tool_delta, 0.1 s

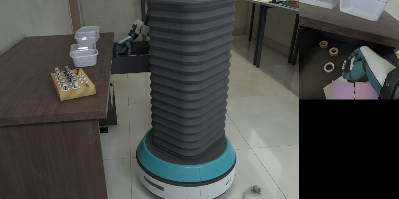R -191 521 1797, -3 91 -42, -100 0 7, 34, tips 15 13 124, 15 80 126, 6 44 74, -10 40 66, -21 39 59. Base. Camera 1141, -1 42 91, 100 3 0

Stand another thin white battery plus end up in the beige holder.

R501510519500499501501t500500499i500500500m500500500r500500500l500500499 B500500500
